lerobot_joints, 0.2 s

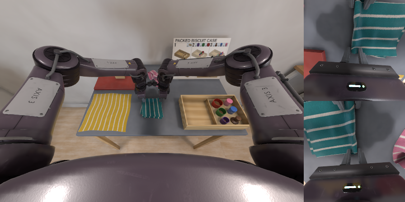R joints 94 12 -123 72 -56 15 63, 550 -61 21, 0 7 -100, 100 1 0, 21. L joints 94 12 -122 72 -58 14 64, 549 58 22, 0 -7 -100, -100 -1 0, 24. Torso joints 726. Base. Head 0 56. Camera 128 0 625, 55 0 -83, 0 -100 0
{"right_j1.pos": 94.3, "right_j2.pos": 11.6, "right_j3.pos": -123.2, "right_j4.pos": 72.2, "right_j5.pos": -56.1, "right_j6.pos": 15.2, "right_j7.pos": 63.3, "right_grip.pos": 19, "left_j1.pos": 93.6, "left_j2.pos": 11.6, "left_j3.pos": -121.6, "left_j4.pos": 71.9, "left_j5.pos": -57.6, "left_j6.pos": 14.2, "left_j7.pos": 64.0, "left_grip.pos": 22, "t1.pos": 726.2, "forward.pos": 0.0, "left.pos": 0.0, "turn_left.pos": 0.0, "pan.pos": 0.0, "tilt.pos": 56.0}

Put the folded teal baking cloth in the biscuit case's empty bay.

{"right_j1.pos": 94.3, "right_j2.pos": 11.0, "right_j3.pos": -123.2, "right_j4.pos": 70.6, "right_j5.pos": -56.3, "right_j6.pos": 16.0, "right_j7.pos": 62.6, "right_grip.pos": 35, "left_j1.pos": 93.7, "left_j2.pos": 11.4, "left_j3.pos": -121.6, "left_j4.pos": 71.3, "left_j5.pos": -57.5, "left_j6.pos": 14.2, "left_j7.pos": 63.7, "left_grip.pos": 35, "t1.pos": 726.2, "forward.pos": 0.2, "left.pos": 0.0, "turn_left.pos": 0.0, "pan.pos": 0.0, "tilt.pos": 56.0}
